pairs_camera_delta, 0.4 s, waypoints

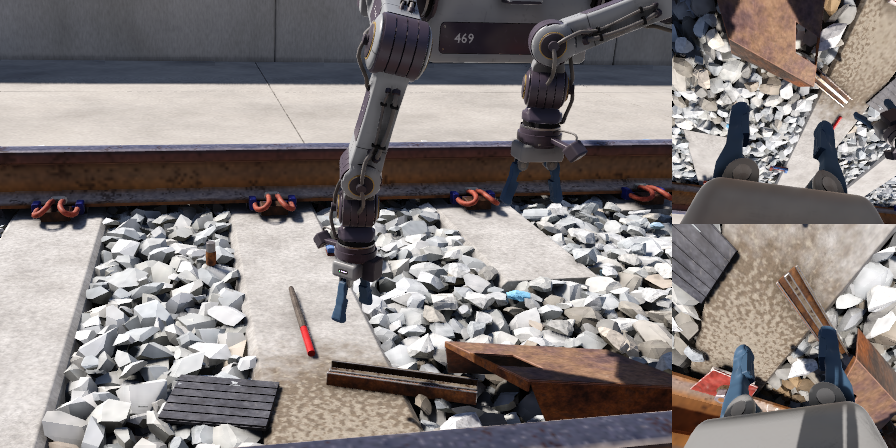R 29 140 1296, -4 94 34, 54 -26 80, 72. L 322 -46 1251, -3 94 34, -98 3 -18, 72. Base. Camera 737, 3 -94 -34

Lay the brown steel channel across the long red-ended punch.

R: position x=+16 y=+94 z=+67 rotation rx=+0.7 ry=-19.8 rz=-7.4 | L: position x=+0 y=+0 z=+0 | base forward=+0 left=+0 turn_left=+0.0
